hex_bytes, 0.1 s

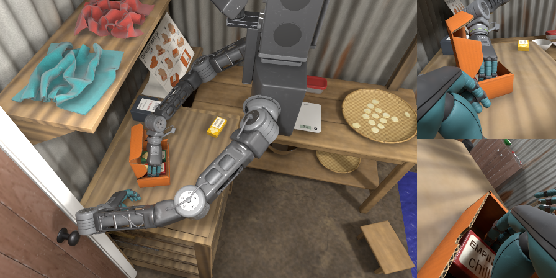R -259 1183 715, -22 97 -11, 12 -9 -99, 51, tips 13 7 124, 22 73 126, 4 73 126, -13 74 122. L -301 1103 502, 50 86 8, 2 8 -100, 52, tips 15 -13 124, 21 -80 125, 4 -81 125, -13 -81 121. Base. Camera 1216, -1 80 60, 100 2 0

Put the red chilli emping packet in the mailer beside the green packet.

8017FC80D800800800A05800800800800800800800800800800800800800800800800800800758800800800800800800800800800800800800800800800
